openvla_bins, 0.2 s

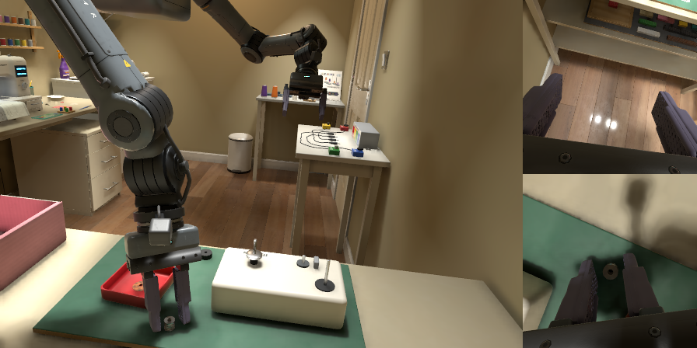R -129 200 498, 10 100 0, -89 9 -45, 29. L 120 -176 1007, -12 90 -42, -99 -12 3, 94. Base. Camera 1190, 7 -94 -33

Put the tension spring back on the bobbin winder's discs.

128 128 128 128 128 128 23 128 128 128 128 128 128 255 128 128 128
